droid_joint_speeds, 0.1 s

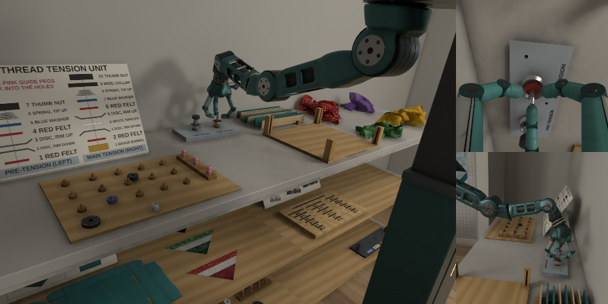R joints 4 60 44 -17 -66 -155, 724 -77 62, 3 -2 -100, -88 47 -3, 31, tips 0 -24 137, 21 12 136, -20 12 136. Torso joints 613. Base. Camera -267 725 431, 69 -62 -37, -63 -77 9

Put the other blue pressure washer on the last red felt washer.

[-0.04, 0.17, 0.49, 0.03, -0.64, -0.16, 0.78, 0.000, 0.000, 0.000, 0.000, 0.000, 0.000, 0.000, 0.000, 0.000, 0.000, 0.000, 0.000, 0.00]
